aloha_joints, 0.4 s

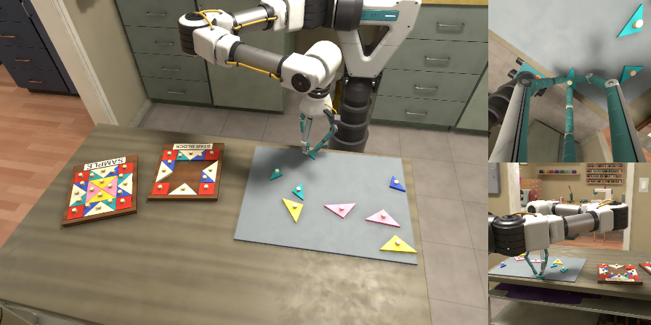R joints 102 51 -94 120 -85 90 -32, 411 -144 31, 0 0 -100, 18 -98 0, 18, tips 0 -16 199, 14 8 199, -13 7 200. Torso joints 287. Base. Camera 1143 -126 758, -65 -21 -73, -23 97 -7
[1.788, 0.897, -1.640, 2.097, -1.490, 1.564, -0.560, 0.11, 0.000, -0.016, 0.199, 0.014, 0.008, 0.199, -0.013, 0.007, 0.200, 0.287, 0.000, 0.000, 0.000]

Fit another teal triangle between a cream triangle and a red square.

[1.780, 0.899, -1.643, 2.098, -1.499, 1.558, -0.561, 0.03, 0.000, -0.010, 0.198, 0.008, 0.004, 0.198, -0.007, 0.004, 0.198, 0.287, 0.000, 0.000, 0.000]
